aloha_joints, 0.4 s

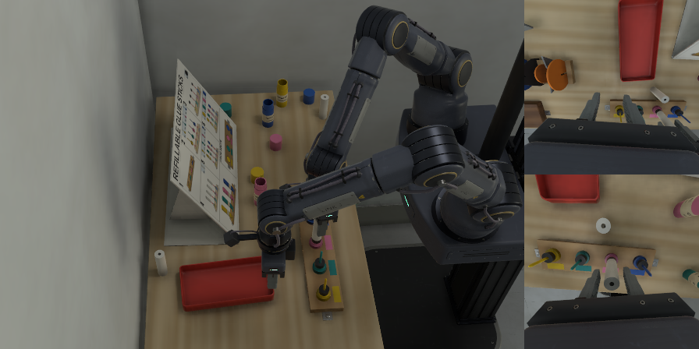R joints -42 60 -1 87 -19 49 46, 411 117 103, 0 0 -100, 17 -99 0, 42. L joints 4 38 -5 80 -19 61 -3, 542 299 182, 0 0 -100, -8 -100 0, 42. Torso joints 557. Base. Camera 636 1059 1430, -6 -64 -77, -100 7 1
[0.062, 0.655, -0.089, 1.394, -0.334, 1.069, -0.056, 0.38, -0.730, 1.046, -0.016, 1.513, -0.334, 0.850, 0.805, 0.38, 0.557, 0.000, 0.000, 0.000]

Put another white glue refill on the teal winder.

[0.039, 0.653, -0.091, 1.427, -0.338, 1.047, -0.025, 0.38, -0.734, 1.016, -0.012, 1.512, -0.328, 0.880, 0.801, 0.38, 0.557, 0.000, 0.000, 0.001]
